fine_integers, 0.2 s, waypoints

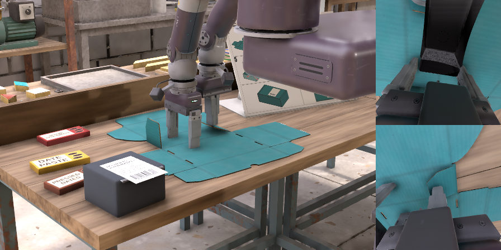R 542 -65 38, 0 -3 -100, -1 -100 3, 0. L 523 43 15, 0 0 -100, -100 0 0, 84. Base. Camera -585 819 493, 77 -55 -31, -58 -81 0
54240,-6474,3787,31130,-77,41,0,52250,4265,1478,22157,-22263,-10,8369,0,0,0

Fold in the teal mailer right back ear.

54339,-6445,7992,31336,-79,-6,1,52163,4151,495,22176,-22169,2,8513,-3,-1,0
